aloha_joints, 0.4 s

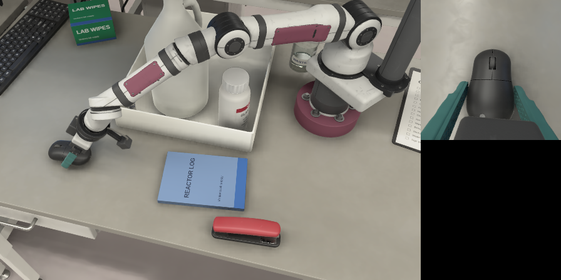R joints 17 75 44 -42 43 45, 615 -263 22, 34 -43 -84, -78 -62 0, 62. Camera 682 401 826, -36 -49 -79, -81 59 0
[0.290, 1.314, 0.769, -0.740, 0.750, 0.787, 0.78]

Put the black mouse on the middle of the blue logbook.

[0.242, 1.082, 1.104, -0.827, 0.682, 0.950, 0.63]
